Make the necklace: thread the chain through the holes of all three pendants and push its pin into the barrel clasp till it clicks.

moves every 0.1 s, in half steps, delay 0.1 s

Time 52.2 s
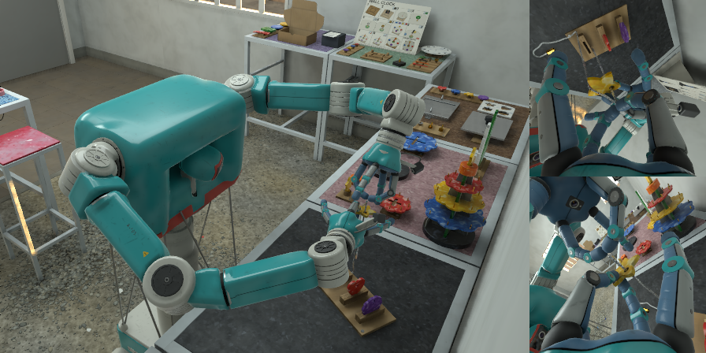C532 R555646452541511591496599490000t500493622i577500622m500507623r424500622e462652399 L559638452466583456579500439005t500510610i588500615m500491610r411500615e560616543

L530498535485498517500m500497501r494500495
L536502541482498522500
L534506540481500523500
L524514529480500525500
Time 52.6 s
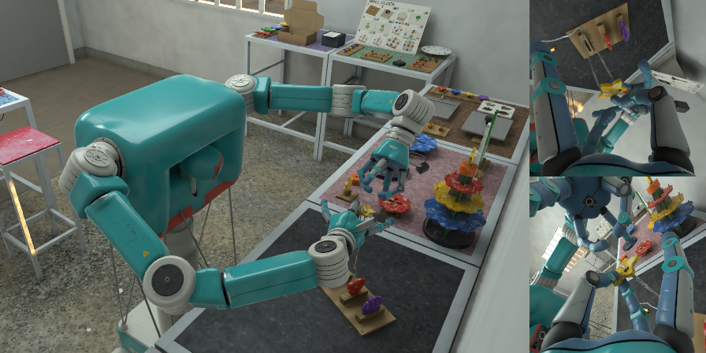C532 R555646452541511591496599490000t500493622i577500622m500507623r424500622e462652399 L566639460455571446579505439013t500513611i596500609m500487611r404500609e563623553

L513522517479498527500
L505532508479498527500
L498536499479500527500
L496538495478500529500
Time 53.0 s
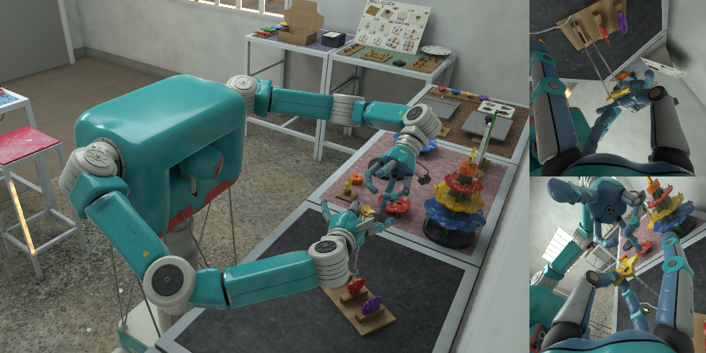C532 R555646452541511591496599490000t500493622i577500622m500507623r424500622e462652399 L568644462444554437579510439013t500513611i596500609m500487611r404500609e563635557

L495538497478498529500
L495538497478498529500
L494534494480498525500
L487528487483500520500
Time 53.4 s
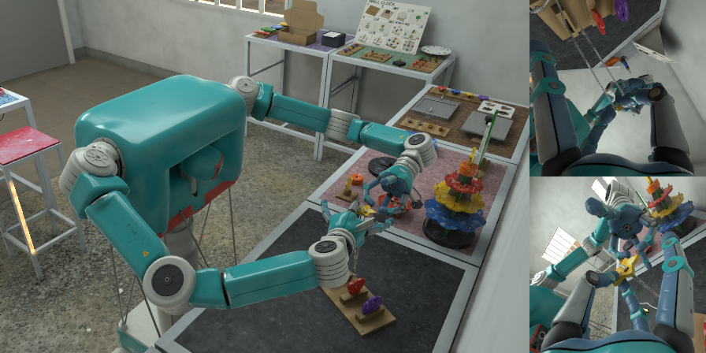C532 R555646452541511591496599490000t500493622i577500622m500507623r424500622e462652399 L567652461436529429576517437013t500513611i596500609m500487611r404500609e560649558

L482518484489500514500
L478508479493500507500
L474502477
L478498479
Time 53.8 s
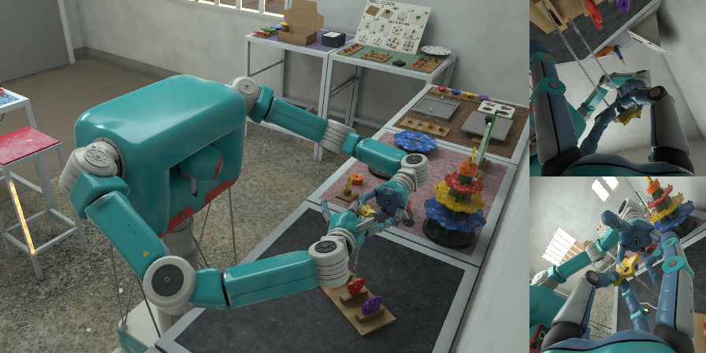C532 R555646452541511591496599490000t500493622i577500622m500507623r424500622e462652399 L564655457433518427575518436013t500513611i596500609m500487611r404500609e558654555

L485498486
hold
hold
hold
